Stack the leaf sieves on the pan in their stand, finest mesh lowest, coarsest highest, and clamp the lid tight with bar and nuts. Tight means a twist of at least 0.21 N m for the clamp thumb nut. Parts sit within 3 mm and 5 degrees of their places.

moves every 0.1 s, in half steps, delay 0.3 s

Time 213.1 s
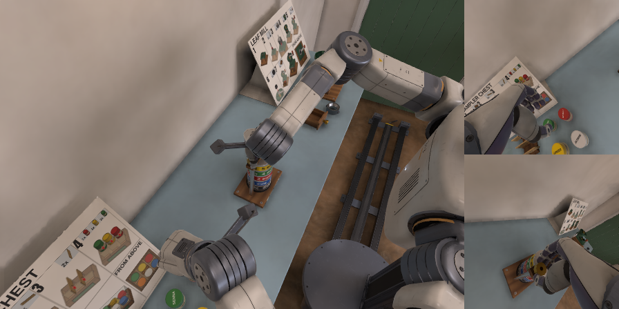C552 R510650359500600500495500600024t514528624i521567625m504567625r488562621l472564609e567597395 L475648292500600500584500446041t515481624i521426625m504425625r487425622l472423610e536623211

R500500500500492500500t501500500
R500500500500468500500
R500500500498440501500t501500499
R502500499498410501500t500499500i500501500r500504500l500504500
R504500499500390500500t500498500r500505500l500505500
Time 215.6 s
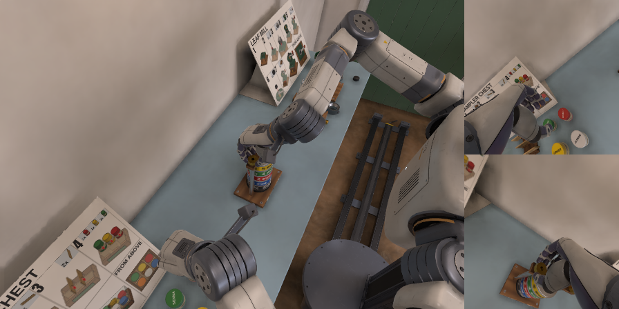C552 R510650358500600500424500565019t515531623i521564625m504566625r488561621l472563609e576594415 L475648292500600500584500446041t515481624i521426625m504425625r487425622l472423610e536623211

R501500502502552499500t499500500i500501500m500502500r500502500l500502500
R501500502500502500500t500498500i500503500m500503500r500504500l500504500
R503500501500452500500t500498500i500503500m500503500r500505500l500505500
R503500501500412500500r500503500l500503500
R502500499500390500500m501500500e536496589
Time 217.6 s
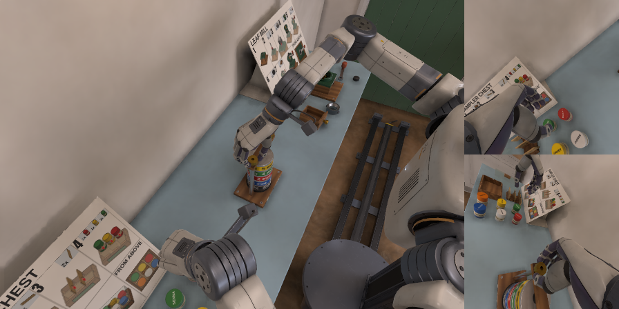C552 R511650359500600500406500467021t515530623i521565625m504567625r488562621l472564609e585606434 L475648293500600500584500446041t515481624i521426625m504425625r487425622l472423610e536623211

R494500502503620501500t503524491i499484495m501491497
R494500502502620499500t502521493i499487497m501492498
R495500504502620499500t502518494i499490497m500494498
R495500504502614499500t501512497i500493498m500495499
R497500503502594499500t501505499i500498499m500499499
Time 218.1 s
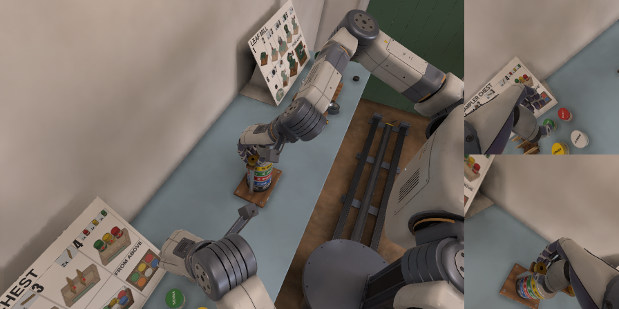C552 R510650359500600499422500562019t515531624i521565625m504566625r488560621l472562609e577594416 L475648292500600500584500446041t515481624i521426625m504425625r487425622l472423610e536623211

R500500504500566500500t501500500i500501500m500501500r500501500l500501500
R501500502499512498500t501498500i500503500m500503500r500503500l500503500
R502500499499462498500t501498499i500504500m500504500r500505500l500505500
R503500501500420500500
R502500499500394500500i500501500m501500500
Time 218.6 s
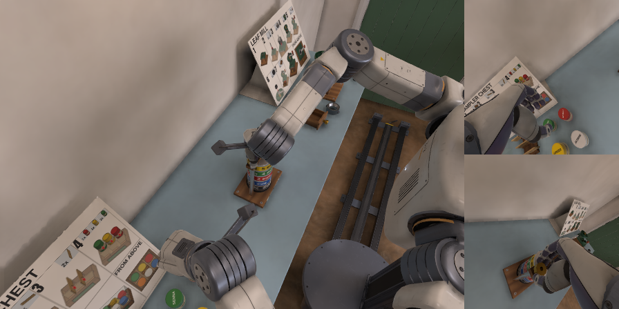C552 R510650359499600500490500600022t514529624i521565625m504566625r488560621l472562609e567596396 L474648292500600500584500446041t515481624i521426625m504425625r487425622l472423610e536623211

R504500499500384500500t500498500m500499500r500502500l500502500
R504500499500380500500
R504500499499380498500
R504500499497384499500i500501500r500504500l500504500
R503500501498392501500t500499501e541540572
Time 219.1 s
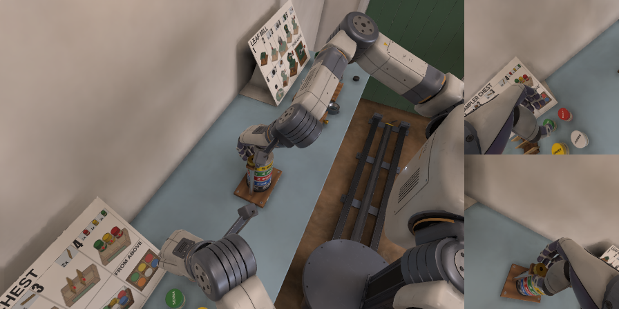C552 R510650359500600500419500559028t515526623i521568625m504569625r488566621l472568609e574593411 L475648293500600500584500446041t515481624i521426625m504425625r487425622l472423610e536623211

R503500501498402501500
R500498500498414501500t500504500i500496500m500495500r500495500l500495500
R500500500498428501500t500505500r500495500
R499500503498448501500t500505500i500496500
R501500502497474499500t500507498i499498499m501499499r500496500l500497500
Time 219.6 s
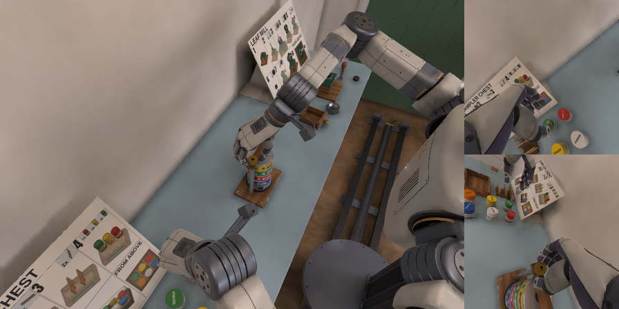C552 R511650359500600501407501463029t515524624i521569625m504569625r488570621l472572609e585603432 L475648293500600500584500446041t515481624i521426625m504425625r487425622l472423610e536623211

Rt501517494i499493497m501497498
Ri499492497m501496498
Rt501515496
R499498498500512500500t501516495i500490498m500494498
R499498496500534500500t501517495m500493498r500499500l500499500
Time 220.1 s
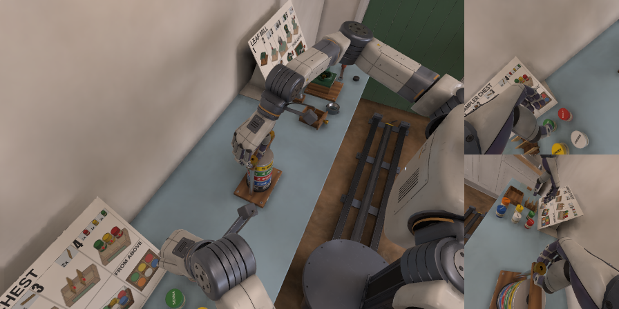C552 R511650359500600500423500437020t516530623i521566625m504566625r488562621l472565609e585610435 L475648293500600500584500446041t515481624i521426625m504425625r487425622l472423610e536623211

R499500496500558500500l500498500
R499500496500576500500
R497500497500588500500e484454463
R496500500502602499500
R496500500502612499500t503516495
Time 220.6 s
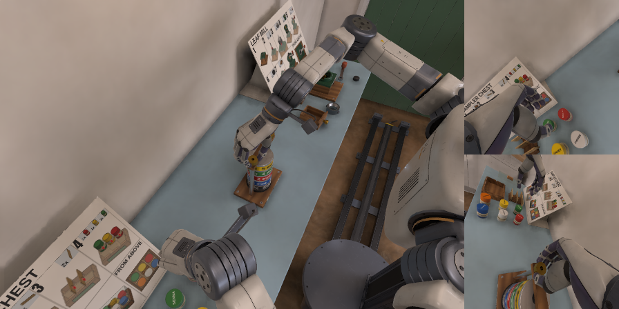C552 R511650359500600500407500463020t514530624i522565625m504566625r488561621l472563609e586606434 L475648293500600500584500446041t515481624i521426625m504425625r487425622l472423610e536623211

R496500500503618501500t503515496i499492498m501494498
R494500502503620501500t503514496i499493498
R495500504502620499500t502513496m500495498
R497500503502620499500t502511497i499495498m500496499
R497500503502600499500t500505499i500498500m500498500
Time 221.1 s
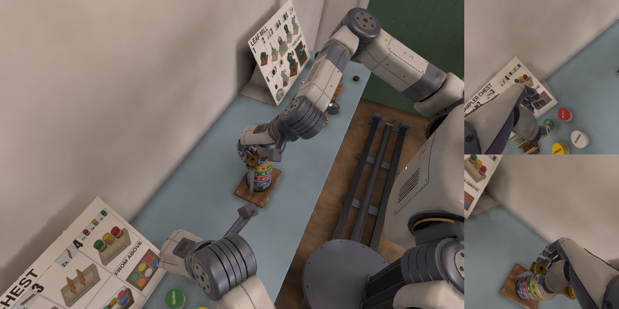C552 R510650359500600499419500558020t515530624i521565625m504565625r488561621l472563609e577594417 L475648292500600500584500446041t515481624i521426625m504425625r487425622l472423610e536623211

R499500503502572499500t500499500i500501500m500501500r500501500l500501500
R501500502500524500500t500497500i500503500m500503500r500503500l500503500
R500500500500472500500t501497500i500504500m500504500r500504500l500504500
R501500502500428500500
R504500499499398498500t500498500i500501500m500501500r500506500l500506500
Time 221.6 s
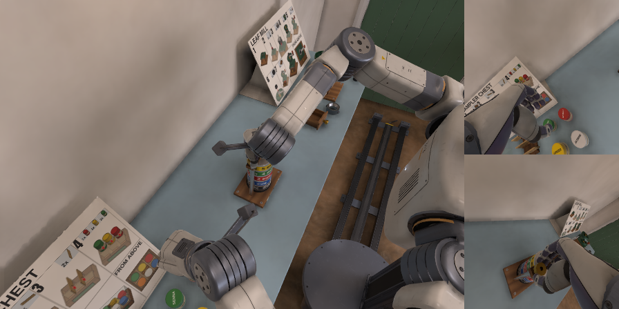C552 R510650359499600500491500600023t514528624i521566625m504567625r488561621l472563609e568595396 L475648292500600500584500446041t515481624i521426625m504425625r487425622l472423610e536623211

R504500499499384498500t500498500l500506500
R504500499500382500500
R504500499500382500500i500501500
R504500500498382501500r500501500
R503500501498390501500e543540578
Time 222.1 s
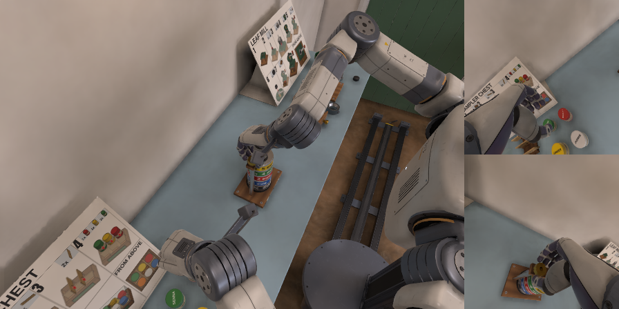C552 R510650359500600500422500562029t515525624i521569625m504570625r488569621l472571609e574593410 L475648293500600500584500446041t515481624i521426625m504425625r487425622l472423610e536623211

R501500502498400501500
R501498502498412501500t500504500i500496500m500495500r500495500l500495500
R501500502498426501500
R498500501498450501500t500504500i500496500m500495500r500495500l500495500
R498502501497498499500t501501500i499500500m501499499r500495500l500495500
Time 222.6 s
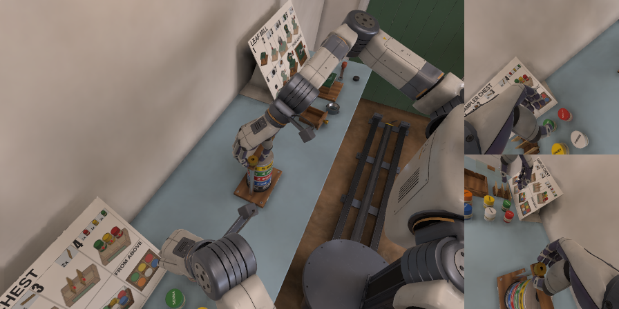C552 R511650359500600501403500474030t515524624i521570625m504570625r488570621l472572609e585602432 L475648293500600500584500446041t515481624i521426625m504425625r487425622l472423610e536623211

R499502498499544498500t501512497i500495499m501497499
R501500497500574500500t502520494i500490497m500495498
R499500498500586500500t503520494e480478469
R497500497500598500500t503520493i499489496m500493497e465486454
R495500498500610500500t503522493i499487496m501491497r500498500l500498500
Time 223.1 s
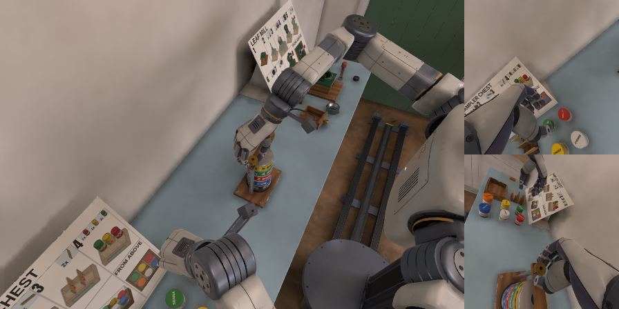C552 R511650359500600500408500461022t514529624i521566625m504566625r488562622l472564609e586606434 L475648293500600500584500446041t515481624i521426625m504425625r487425622l472423610e536623211

R496500500502618499500t503520493
R496500500502620499500t503519494i499489497m501492498
R494500502502618499500t503517495i499490498m500493498
R495500504502618499500t503514496i499492498m500494498
R497500503502604499500t501507498i500496499m500497499
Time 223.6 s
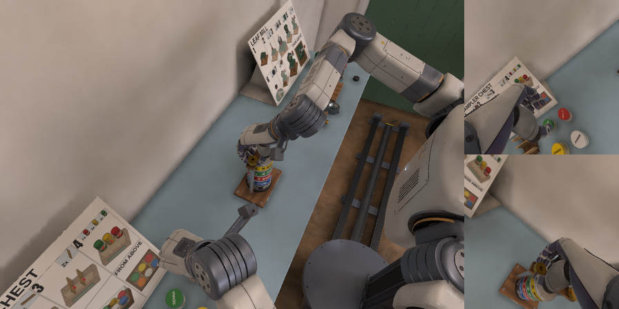C552 R511650359500600499417501555020t514530624i522565625m504565625r488560621l472562609e577598419 L475648293500600500584500446041t515481624i521426625m504425625r487425622l472423610e536623211

R498500501502580499500t500501500i500500499m501500500
R498500501502534499500t500499500i500502500m500502500r500502500l500502500
R500500500502482499500t500497500i500504500m500504500r500504500l500504500
R503500501500436500500r500504500l500504500
R502500499500404500500i500501500r500503500l500503500
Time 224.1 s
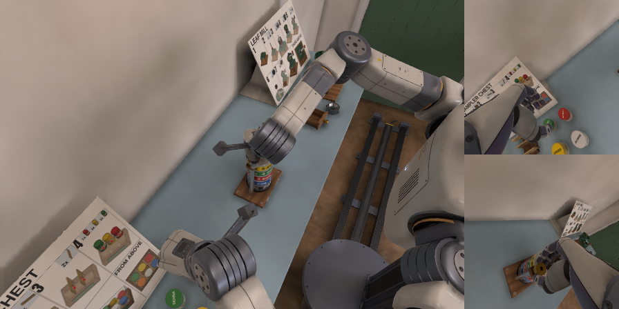C552 R510650359500600500490500600023t514528624i522565625m504566626r488560621l472562609e567598397 L474648292500600500584500446041t515481624i521426625m504425625r487425622l472423610e536623211

R502498499500386500500t501498500r500507500l500507500
R504500499500382500500i500501500
R504500499497380499500
R504500499497380499500
R503500501498388501500
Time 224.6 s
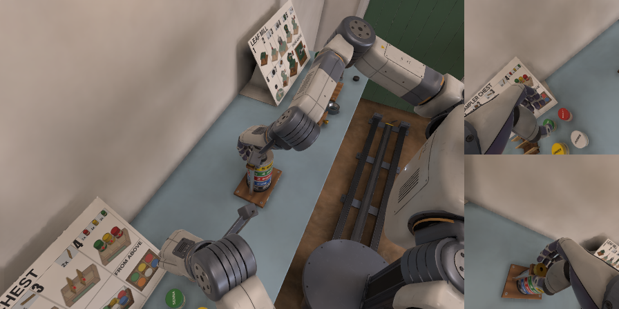C552 R510650359500600501425500566029t514525624i522568625m504569626r488567621l472570609e573595410 L475648293500600500584500446041t515481624i521426625m504425625r487425622l472423610e536623211

R503500503498398501500i499500500e536540559
R503500501498406501500t500505500i499496500m500494499r500495500l500495500
R500500500498422501500
R498500501497446499500i500496500m500498500
R498500501497494499500t500503499i500499499m500499499r500496500l500496500
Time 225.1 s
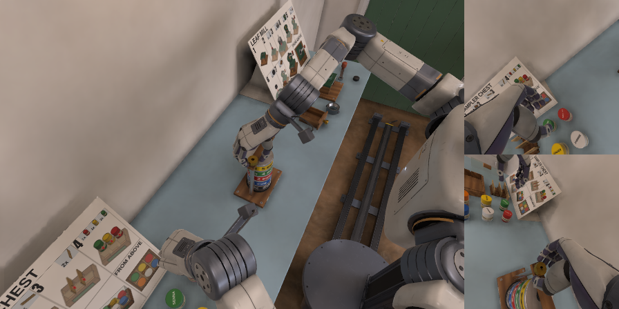C552 R511650359500600501403501477030t515524624i521569625m504569626r488570621l472572609e584604432 L475648293500600500584500446041t515481624i521426625m504425625r487425622l472423610e536623211

R500500500500542500500t501514496i500494498m501497499
R500500500500572500500t501518494i500493498m501495498e496462484
R497500499500588500500t502518494i500491498
R496500500500602500500t502518494i499490497m500493497
R495500498500610500500t502520493i499489497m500492497
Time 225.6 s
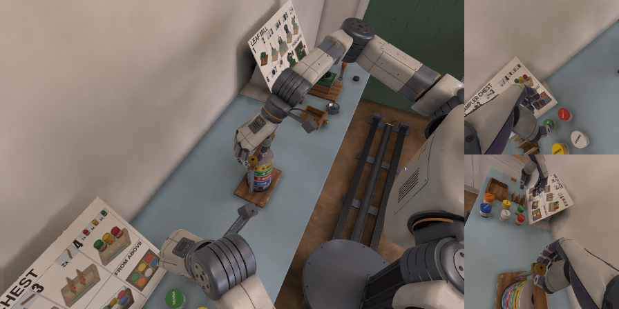C552 R511650359500600500409500460021t515530624i521566625m504566625r488563622l472565609e585608434 L475648293500600500584500446041t515481624i521426625m504425625r487425622l472423610e536623211

R496500500502616499500t502522492i499488496m500492497
R494500502502618499500t503524491i499486496m500490497r500498500l500498500
R495500504502622499500t503523492i499487496
R497500503502620499500t502521493i499489497m500492498
R499500503502604499500t501510497i500495499m500497499r500501500l500501500
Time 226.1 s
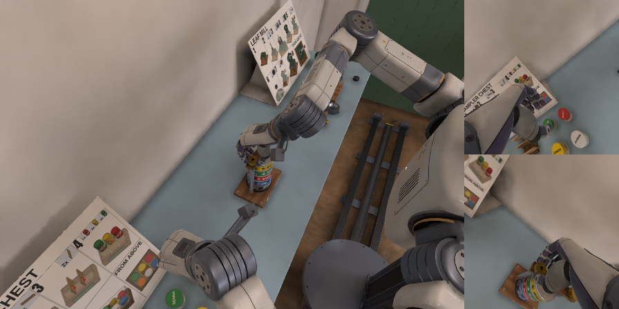C552 R510650359500600499416500555020t515531623i521565625m504566625r488562621l472564609e577596419 L475648292500600500584500446041t515481624i521426625m504425625r487425622l472423610e536623211

R499500503500578500500t499500500i500501500m500501500
R501500504500548500500t500498500i500502500m501503500r500504500l500504500
R501500502500520500500t501498500i500503500r500504500l500504500
hold
R500500500i500500499
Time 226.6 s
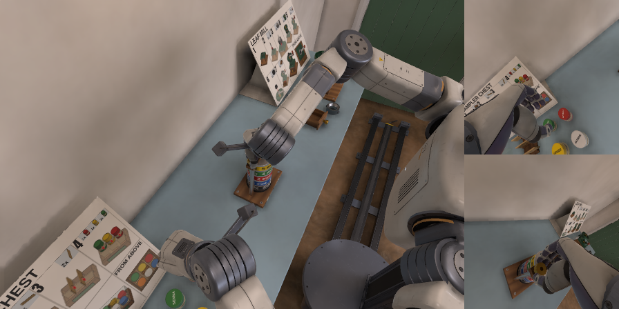C552 R510650359499600500488500599021t514529624i521565625m503566625r488561622l472563609e567597396 L474648292500600500584500446041t515481624i521426625m504425625r487425622l472423610e536623211

Ri500499500
R500500500500486500500
R500500500500466500500t500500499
R502500499499440498500e515494544
R502500499499416498500
R502500499500404500500
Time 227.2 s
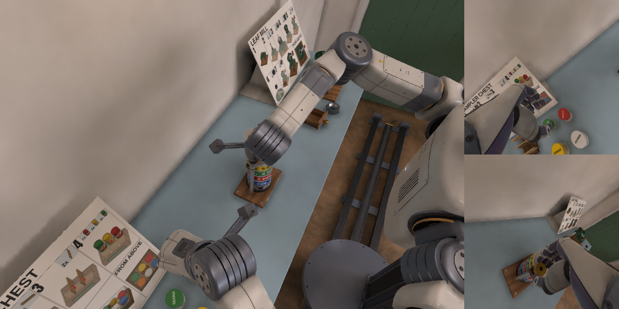C552 R510650359499600500493500600026t515527624i521567625m504569625r488565622l472567609e567597395 L475648292500600500584500446041t515481624i521426625m504425625r487425622l472423610e536623211

R502500499500400500500
R504500499498400501500t500500501
R504500499498400501500t500498501m500499500r500499500l500499500
R503500501498414501500t500503500i500498500m500498499
R501500502498434501500t501516496i500492498m500494498r500497500l500497500
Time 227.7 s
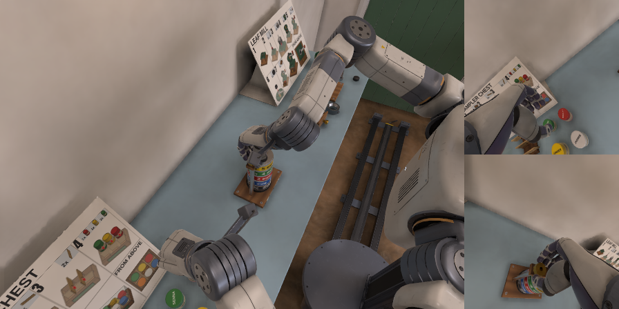C552 R510650359500600501426500567026t515526623i521567625m504569625r488565622l472567609e574595412 L475648293500600500584500446041t515481624i521426625m504425625r487425622l472423610e536623211

R499500498498472501500t503527491i499486496m500492497
R499500498500516500500t503526490i499485495m500493498
R497500499500556500500t502526490i499484495m500492498r500498500l501498500
R496500500500584500500t502521493i499486496m500493498
R494500502500598500500t503523492i499485496m501492498
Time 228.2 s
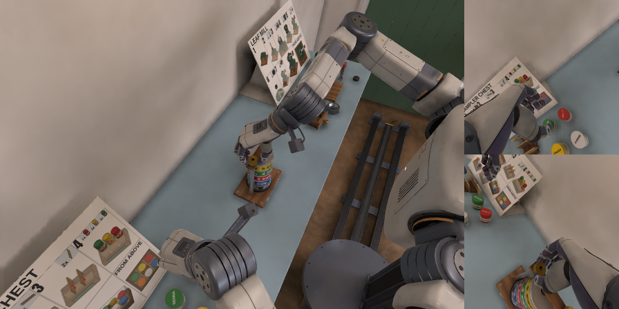C552 R511650359500600500400500508020t516530623i521565625m504565624r488563622l472565609e581601427 L475648293500600500584500446041t515481624i521426625m504425625r487425622l472423610e536623211

R494500502500602500500t503522492i499486496
R497500503502602499500t503519494i500489497m500493498
R500500506502600499500t502514496i500493498m500495498
R502500506500588500500t502507498i499497499m500497499
R504500505500568500500t502500500i499501500m500499500
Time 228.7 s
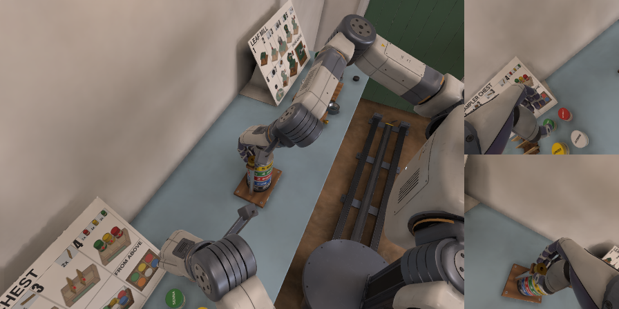C552 R510650358499600499432500573019t515531623i521563625m504566625r488561622l473563609e573595410 L475648292500600500584500446041t515481624i521426625m504425625r487425622l472423610e536623211

R503500503500530500500t503498500i499502500m500502500r500503500l500503500
R501502502501486497500t503497500i499503500m500504500r500505500l500505500
R500500500500448500500t502495500i500506500m500506500r500510500l500510500
R501500497500422500500t501495500i500506500m500503500
R502500499500410500500t500497501i500504500
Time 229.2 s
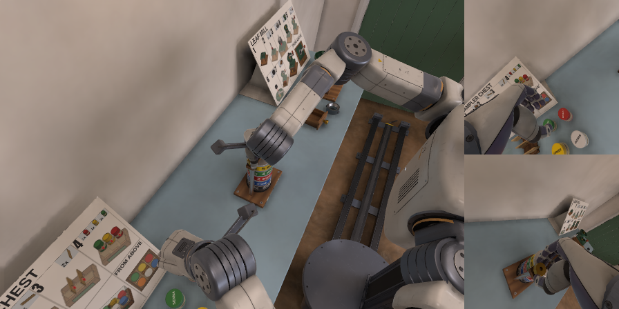C552 R510650359499600500492500600024t513527624i521565625m504567626r488561622l473563609e567598396 L475648293500600500584500446041t515481624i521426625m504425625r487425622l472423610e536623211

R502500499500406500500i500501500r500502500
R502500499498406501500
R502500499498408501500
R502500499500420500500
R502500499500438500500t500503500i500499500m500498500r500499500l499499500
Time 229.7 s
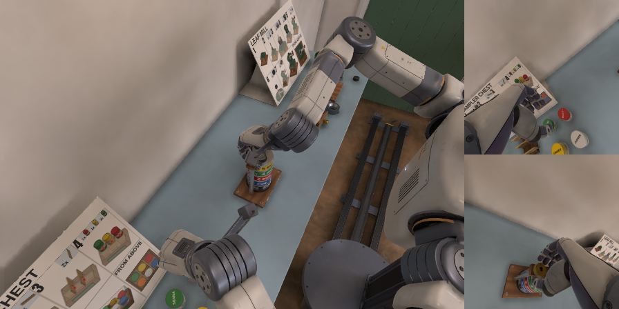C552 R510650359500600500437500577035t515522624i521571625m504572625r488571622l473573609e573595411 L475648293500600500584500446041t515481624i521426625m504425625r487425622l472423610e536623211

R499500498498462501500t500507500i500495500m500495500r500495500l499496500
R499500498498484501500m500495500l500495500
Rt500506500i500495500m500495500r500495500l500495500
Rt500500499i500495500m500495500r500495500l500495500
Rt501507498i500498499m500498499r500494500l500495500
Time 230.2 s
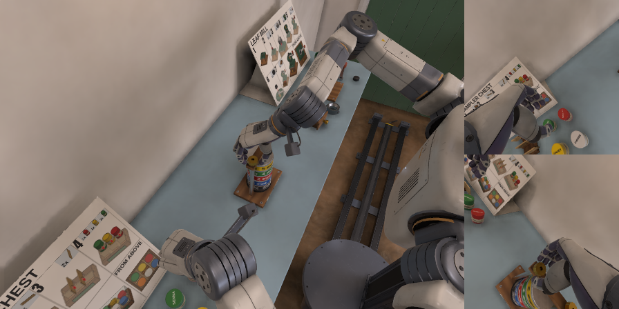C552 R510650359500600500401500515030t515525625i521570625m504569626r488570622l472572609e581600426 L475648293500600500584500446041t515481624i521426625m504425625r487425622l472423610e536623211

Rt502518495i500493498m500496498
Rt503529490i499488496m500494497
Rt503530488i499487496m500492497
Rt503530488i499485495m501490496r500499500l500498500
R496500501t503528489
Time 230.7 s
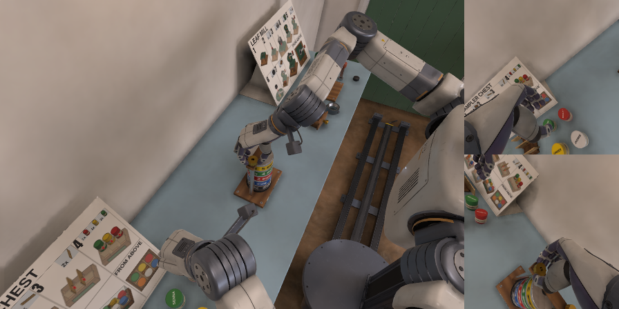C552 R511650359500600500401500513021t515529624i521564625m504565625r488561622l472564609e581600426 L475648293500600500584500446041t515481624i521426625m504425625r487425622l472423610e536623211

R495500504500520500500t503526490i499486496
R496500506500552500500t503525491i499487496m500491497
R494500507500572500500t503523492i499489496m500492497
R495500508502578499500t505521493i499490497
R497500510502578499500t507519494i499492498m500493498
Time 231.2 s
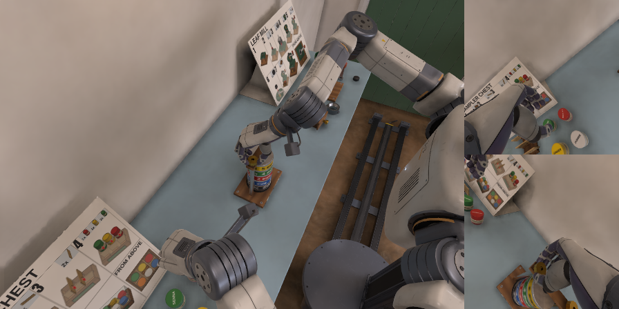C552 R511650359500600500403500523019t514531624i521564625m504566625r488560622l472562609e580599425 L475648293500600500584500446041t515481624i521426625m504425625r487425622l472423610e536623211

R500500511502578499500t509518494i499494498
R502500512502580499500t506517495
R504500511500580500500t506517495i499495498
R501500508502560499500t506518495i499493498
R500500504502530499500t506520494i498491497m501496498
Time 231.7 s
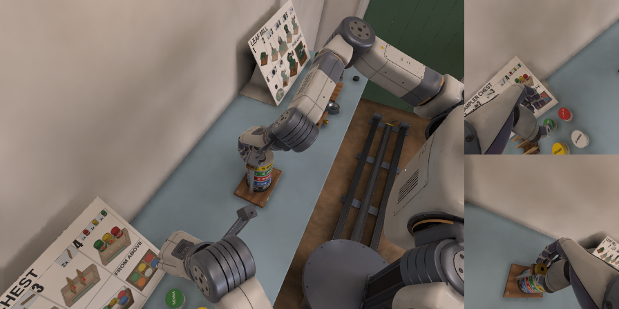C552 R510650359500600500440500580020t513530624i522563625m504565626r488560622l472562609e573595410 L474648292500600500584500446041t515481624i521426625m504425625r487425622l472423610e536623211

hold
hold
R500500506500506500500t506521493i499490497
R500500506500530500500m500496498
R500500504502552499500t506522492i499489497
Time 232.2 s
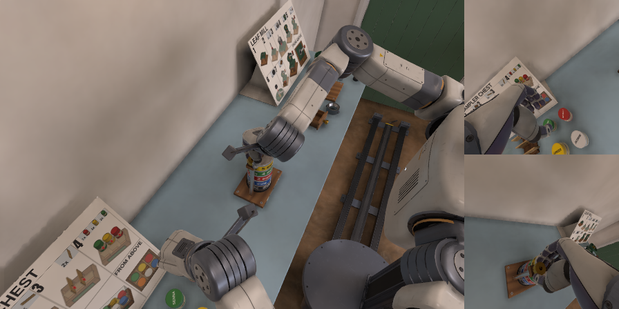C552 R510650359500600500471500596020t514529624i521565625m504564625r488560622l472562609e569596401 L475648292500600500584500446041t515481624i521426625m504425625r487425622l472423610e536623211

R500500504502540499500t506523492
Rm500495498
Rt508523492i499488497m500493498
hold
Rt507518495i499491498m500495499
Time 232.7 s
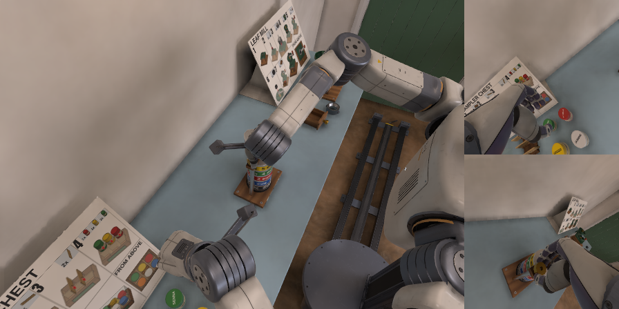C552 R510650359500600500495500600020t512530624i521564625m504565625r488560622l472562609e567598395 L474648292500600500584500446041t515481624i521426625m504425625r487425622l472423610e536623211

Rt502506499i499497499m500499500
Rt500499500i500501500m500502500r500501500l500501500
R504500505t500497500i500504500m500504500r500504500l500504500
Rt500496500i500506500m500506500r500506500l500506500
R501500502500502500500t502494499i500507500m500505500r500511500l500510500
Rt503494499i499504500m500504500r500509500l500510500
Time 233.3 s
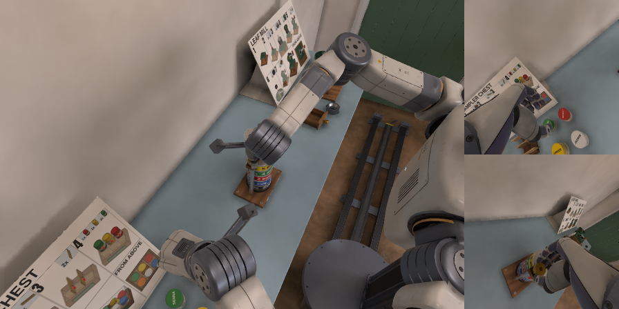C552 R510650360500600500496500600023t512527625i522565625m504565625r488561622l472562609e567598395 L475648293500600500584500446041t515481624i521426625m504425625r487425622l472423610e536623211

Rt502497500
Rt501500500
hold
Rt500501500
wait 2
R506472510500488500500
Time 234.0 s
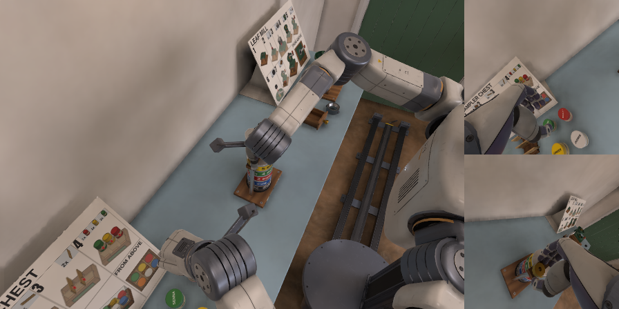C552 R511650360500600500497500600036t515521624i521572625m504572625r488573622l472575609e567598395 L475648293500600500584500446041t515481624i521426625m504425625r487425622l472423610e536623211

R515448527500476500500
R530454555500470500500
R544474580500468500500e561452592
R551486592500468500500e583434592
R556490590500470500500e595434585
R559492586500470500500e595460585
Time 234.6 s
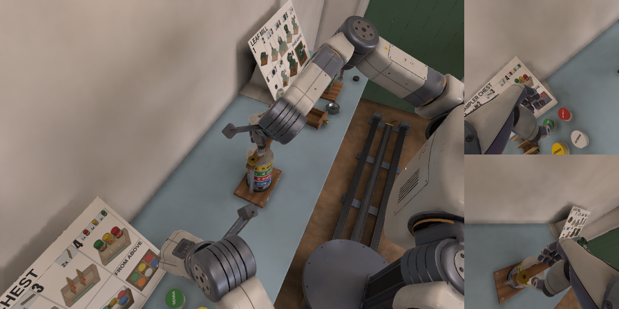C552 R515642368500600500479500598036t515521624i521572625m504572625r488573622l472575609e572592404 L475648292500600500584500446041t515481624i521426625m504425625r487425622l472423610e536623211

R559492586500470500500
R560494588499472498500
R562494588499476498500
R565494586500482500500
R565492580500486500500
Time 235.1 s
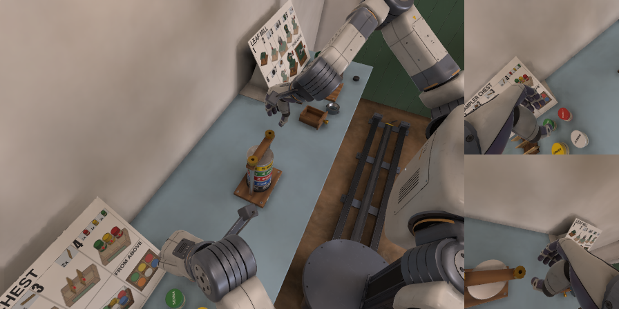C552 R531640392499600500452500588036t515521624i521572625m504572625r488573622l472575609e596581429 L475648292500600500584500446041t515481624i521426625m504425625r487425622l472423610e536623211

R556494568e590520545
R545496555502496499500e574514529
R526498533
R509498512
R501500502
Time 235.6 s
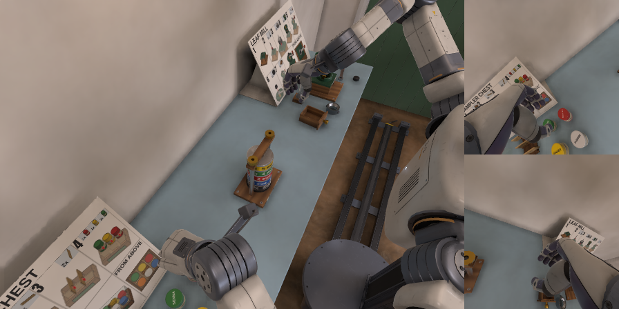C552 R546638412499600499441500581036t515521624i521572625m504572625r488573622l472575609e623587448 L475648293500600500584500446041t515481624i521426625m504425625r487425622l472423610e536623211

hold
hold
hold
hold
hold
hold
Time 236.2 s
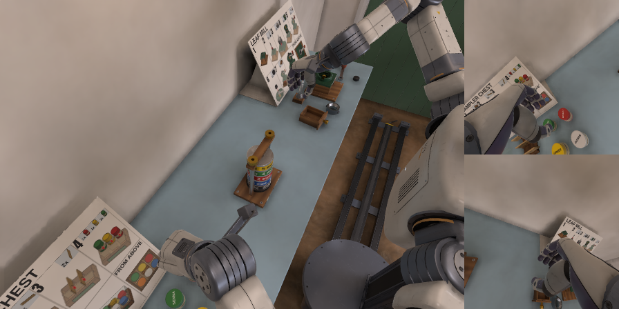C552 R549638417500600500440500580036t515521624i521572625m504572625r488573622l472575609e629588450 L475648292500600500584500446041t515481624i521426625m504425625r487425622l472423610e536623211

hold
hold
hold
hold
hold
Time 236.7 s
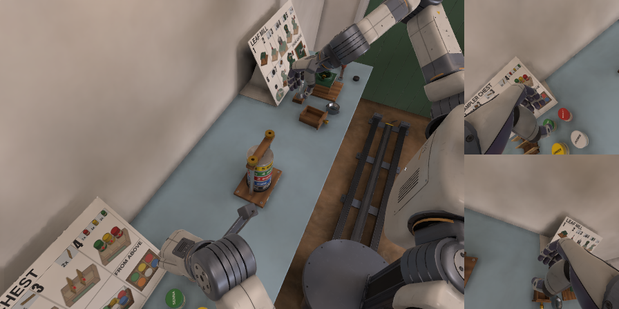C552 R549638417500600500440500580036t515521624i521572625m504572625r488573622l472575609e629588450 L475648293500600500584500446041t515481624i521426625m504425625r487425622l472423610e536623211

hold
hold
hold
hold
hold
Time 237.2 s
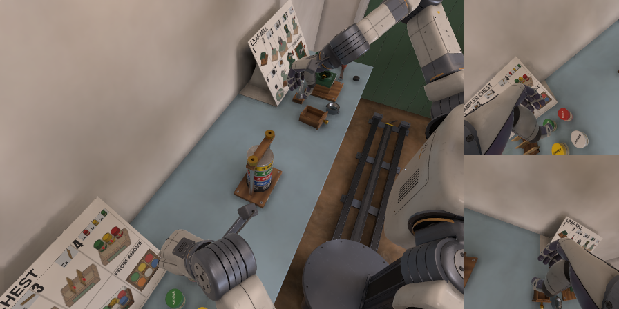C552 R549638417500600500440500580036t515521624i521572625m504572625r488573622l472575609e629588450 L475648293500600500584500446041t515481624i521426625m504425625r487425622l472423610e536623211

done
